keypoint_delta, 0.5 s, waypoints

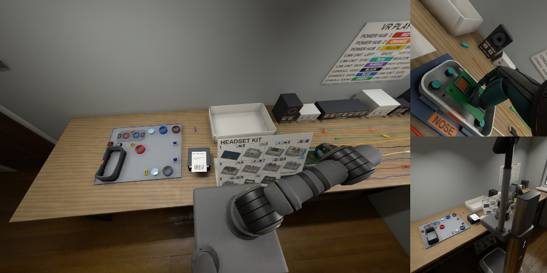R 616 686 361, 0 100 0, -10 0 100, 14, tips 13 21 105, 13 58 105, 6 38 52. Base. Head -5 55. Camera 1537, 0 82 57, 100 0 0

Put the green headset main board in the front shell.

R499505500498499515501499487t501517495i502483495m500500500 B500500500
